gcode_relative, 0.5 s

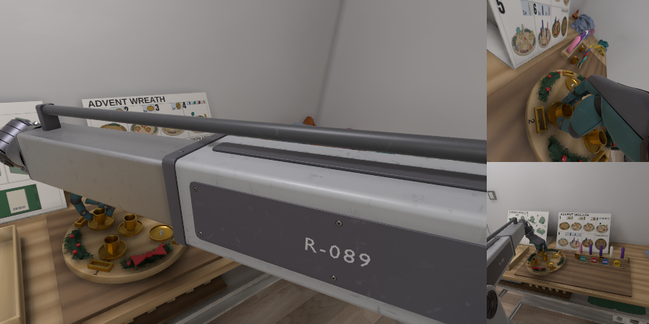R 743 243 71, 0 1 -100, 9 -100 -1, 27, tips 15 27 122, 23 69 123, 7 69 123, -8 29 65, -17 31 57. Base. Camera 126 280 493, 73 -53 -43, -54 -84 10

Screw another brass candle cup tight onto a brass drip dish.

G91 G1 X-1.1 Y0.5 Z0.6 A-0.4 B0.0 C54.6 S36.2
M100 (thumb) 0.0 -3.4 -0.1
M100 (index) 1.5 5.2 -0.3
M100 (middle) -1.0 4.2 0.1
M100 (ring) 0.9 0.8 10.1
M100 (little) -1.6 0.3 8.2
